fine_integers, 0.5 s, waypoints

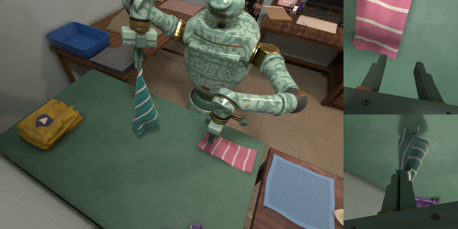R 608 -156 1138, 22 -1 -98, -70 70 -17, 2. L 592 179 902, 0 0 -100, 100 0 0, 44. Base. Camera 1053 218 1541, -57 -29 -77, -49 87 3
60816,-15566,113795,-11375,27084,-1463,186,59232,17937,90175,22192,22235,98,4393,0,0,0

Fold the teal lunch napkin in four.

61137,-14415,112977,-7920,28585,-834,548,59235,17964,90167,22192,22236,97,4393,0,17,3
